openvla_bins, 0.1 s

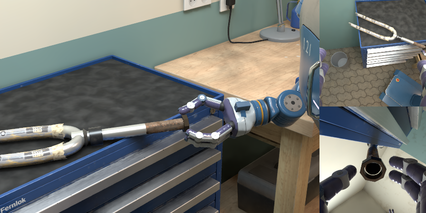R 64 36 1071, -97 13 -18, 21 81 -54, 47, tips 0 -32 145, 12 31 146, -12 31 147. L -161 -168 501, -33 43 84, 84 -28 47, 126, tips 0 75 145, 12 -74 147, -12 -74 147. Camera 1474, -2 -91 -42

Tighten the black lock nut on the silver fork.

128 128 127 167 123 135 94 128 128 128 128 128 128 128 128 128 128 128 128 128 128 128 255 128 128 128 128 128 128 128 128 128
